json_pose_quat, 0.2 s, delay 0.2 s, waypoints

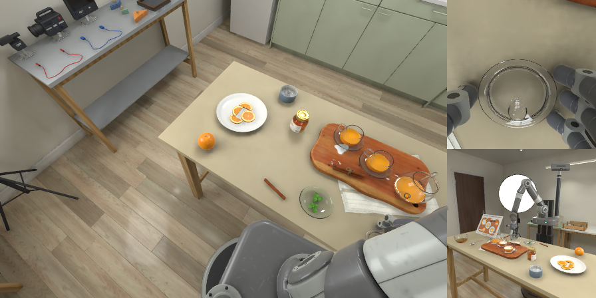R 335 -260 23, -2 0 -100, -99 -14 2, 93, tips 0 -62 176, 30 43 178, 0 54 178, -30 43 178. Base. Head 28 60. Camera -1 188 828, 45 24 -86, 47 -88 0
{"arm": {"position": [0.335, -0.260, 0.023], "rotation": [0.006, 0.754, -0.657, -0.005], "gripper": 0.093, "thumb": [0.000, -0.062, 0.176], "index": [0.030, 0.043, 0.178], "middle": [0.000, 0.054, 0.178], "ring": [-0.030, 0.043, 0.178]}, "base": [0.000, 0.000, 0.000], "head": [0.486, 1.041]}

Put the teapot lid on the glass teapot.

{"arm": {"position": [0.336, -0.260, 0.023], "rotation": [0.009, 0.754, -0.657, -0.009], "gripper": 0.073, "thumb": [0.000, -0.050, 0.176], "index": [0.030, 0.042, 0.178], "middle": [0.000, 0.047, 0.178], "ring": [-0.030, 0.042, 0.178]}, "head": [0.483, 1.040]}
